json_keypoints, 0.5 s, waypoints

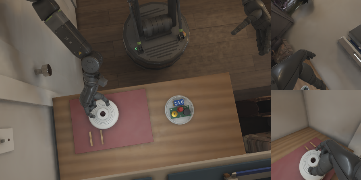R 498 -490 915, 60 25 -76, 38 -92 0, 42, tips 15 8 124, 15 86 126, 6 43 75, -10 40 66, -21 39 60. L 454 71 1162, 65 -76 -5, -76 -65 4, 96, tips 15 12 123, 21 -106 124, 4 -106 125, -13 -107 122, -28 -104 102. Base. Camera 576 -360 1826, -12 4 -99, 30 95 0
{"right": {"points": [426.5, -519.4, 1006.8, 486.4, -461.3, 915.2, 510.1, -518.4, 915.4], "thumb": [14.9, 7.7, 124.4], "index": [15.3, 85.8, 125.8], "middle": [6.1, 43.5, 74.6], "ring": [-9.7, 40.4, 66.3], "little": [-21.0, 39.0, 59.6]}, "left": {"points": [375.8, 162.0, 1167.4, 410.2, 33.3, 1164.3, 497.9, 109.2, 1159.5], "thumb": [15.0, 12.0, 123.1], "index": [21.1, -105.7, 124.2], "middle": [4.0, -106.2, 125.3], "ring": [-12.6, -106.9, 121.5], "little": [-28.2, -104.4, 102.2]}, "base": [0.0, 0.0, 0.000]}

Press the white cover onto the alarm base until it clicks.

{"right": {"points": [430.4, -526.7, 990.9, 490.2, -468.3, 899.2, 514.1, -526.4, 899.4], "thumb": [15.6, 7.9, 124.4], "index": [15.3, 85.7, 125.8], "middle": [6.1, 43.5, 74.7], "ring": [-9.7, 40.4, 66.4], "little": [-21.5, 39.3, 58.8]}, "left": {"points": [376.8, 162.5, 1167.4, 411.3, 33.8, 1164.4, 498.9, 109.6, 1159.6]}, "base": [-0.3, -0.9, 0.000]}
